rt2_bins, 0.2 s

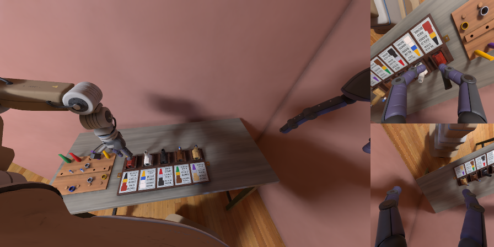R 344 -192 448, 0 0 -100, 0 100 0, 126, tips 0 -74 146, 0 74 147. L 268 386 151, 1 -1 -100, 3 100 -1, 26, tips 0 22 146, 0 -21 147. Base. Head 20 45. Camera 91 30 651, 66 24 -71, 34 -94 0

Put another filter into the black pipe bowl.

0 128 128 128 128 128 128 0 128 128 128 128 128 128 111 160 118 128 128 128 202 128 128 128 128 128 128 128 128 128 128 128
